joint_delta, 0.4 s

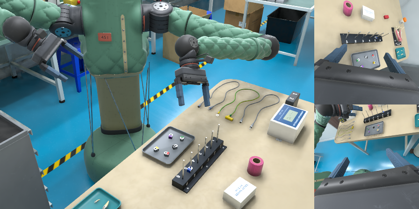R joints -34 122 41 127 -31 32 -25, 621 -147 277, 16 77 -62, 86 -41 -29, 110. L joints 74 60 -65 128 -131 85 93, 746 268 171, 71 2 -71, 36 -87 34, 110. Torso joints 518. Camera 1621 18 751, -83 11 -55, 13 99 0

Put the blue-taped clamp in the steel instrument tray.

R499500500501499499500500 L564497413491484495538500 T501
